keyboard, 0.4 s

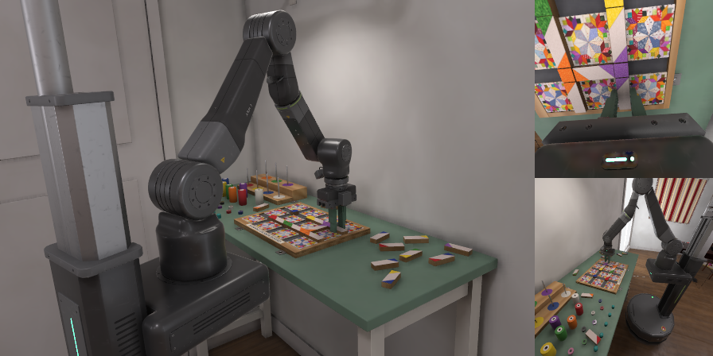R 179 447 1164, 0 100 0, 85 0 53, 21. Base. Camera 478, -1 24 97, 100 6 0

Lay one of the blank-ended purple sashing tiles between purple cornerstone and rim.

> z13
